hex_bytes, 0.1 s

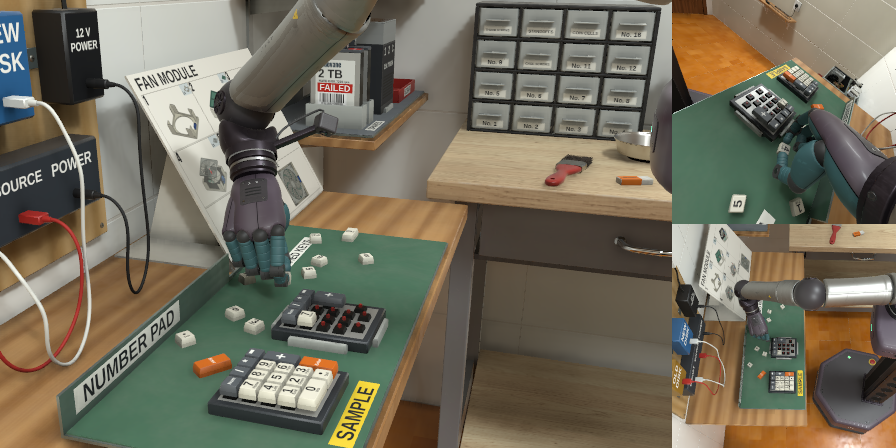R -59 364 830, 21 98 0, 0 0 -100, 5, tips 18 32 106, 18 61 108, 7 44 70, -10 41 62, -22 39 56. Base. Camera 398, 0 33 95, 100 -1 0

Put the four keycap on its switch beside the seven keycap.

88E8FF8087E17F8896F79800800800800800800800800800800800800800800800800800800
